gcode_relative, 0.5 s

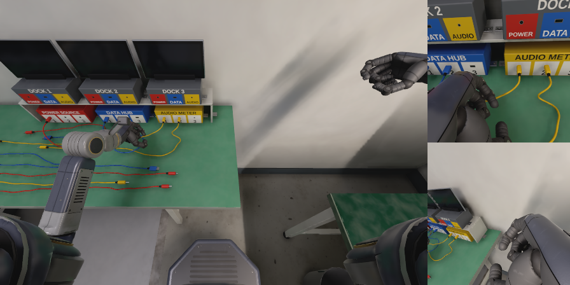R 480 -384 1142, -16 81 -56, 98 20 0, 11, tips 17 29 107, 18 66 108, 6 43 74, -10 40 66, -22 39 60. L 508 260 877, 18 -48 -86, -93 -37 1, 12, tips 17 -28 107, 17 -66 108, 6 -44 74, -10 -40 66, -22 -39 60. Base. Head 0 54. Camera 106 -1 1411, 59 0 -81, 0 -100 0

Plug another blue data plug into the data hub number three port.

T1 G91 G1 X0.0 Y0.3 Z0.0 A0.0 B0.0 C0.0 S11.6
T2 G91 G1 X-61.3 Y12.7 Z-25.5 A0.8 B-0.2 C-17.8 S11.6
